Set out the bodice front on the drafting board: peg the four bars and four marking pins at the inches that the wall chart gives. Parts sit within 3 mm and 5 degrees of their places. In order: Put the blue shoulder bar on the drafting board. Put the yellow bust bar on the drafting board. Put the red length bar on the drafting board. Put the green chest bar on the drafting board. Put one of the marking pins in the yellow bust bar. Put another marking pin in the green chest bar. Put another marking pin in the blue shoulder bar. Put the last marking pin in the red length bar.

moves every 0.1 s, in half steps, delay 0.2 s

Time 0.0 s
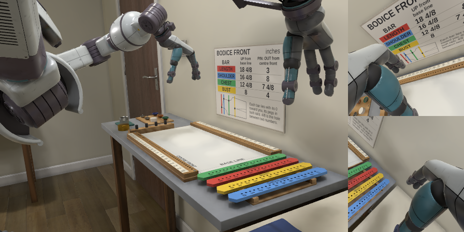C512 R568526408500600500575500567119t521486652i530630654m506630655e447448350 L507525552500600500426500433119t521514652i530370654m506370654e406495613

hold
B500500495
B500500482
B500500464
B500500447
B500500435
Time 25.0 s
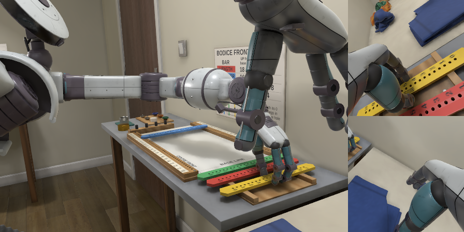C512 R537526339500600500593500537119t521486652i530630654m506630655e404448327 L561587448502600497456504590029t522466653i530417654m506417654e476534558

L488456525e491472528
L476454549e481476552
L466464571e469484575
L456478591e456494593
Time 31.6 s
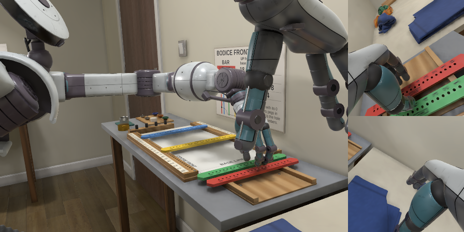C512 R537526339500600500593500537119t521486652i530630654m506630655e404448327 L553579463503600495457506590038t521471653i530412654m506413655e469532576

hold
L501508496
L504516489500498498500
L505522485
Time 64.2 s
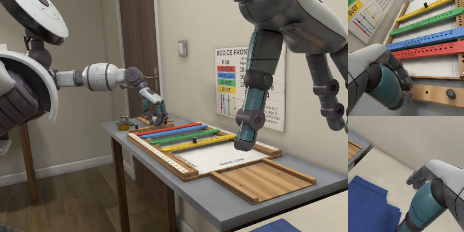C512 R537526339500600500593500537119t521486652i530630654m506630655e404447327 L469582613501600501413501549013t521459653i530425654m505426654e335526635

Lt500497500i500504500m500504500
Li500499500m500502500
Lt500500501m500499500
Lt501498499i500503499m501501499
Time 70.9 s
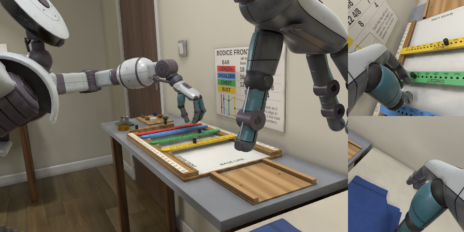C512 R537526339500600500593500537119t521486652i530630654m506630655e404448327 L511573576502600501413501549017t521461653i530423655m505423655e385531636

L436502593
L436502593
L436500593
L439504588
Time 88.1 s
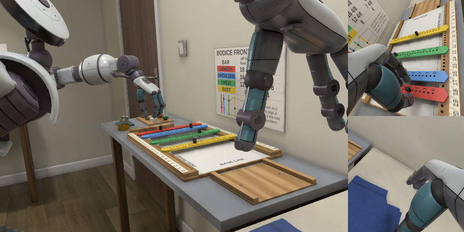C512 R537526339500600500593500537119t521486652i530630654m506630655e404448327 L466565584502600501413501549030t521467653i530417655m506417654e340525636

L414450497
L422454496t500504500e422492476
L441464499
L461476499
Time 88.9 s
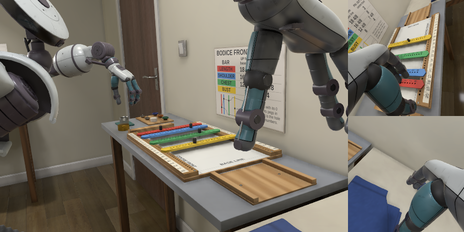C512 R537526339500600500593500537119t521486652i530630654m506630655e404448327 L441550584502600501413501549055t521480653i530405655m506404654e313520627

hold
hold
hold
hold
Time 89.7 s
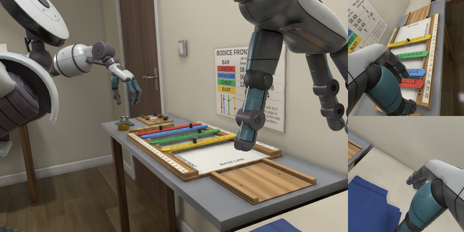C512 R537526339500600500593500537119t521486652i530630654m506630655e404448327 L442550584501600501413501549055t521480653i530405655m506404654e314520627

done
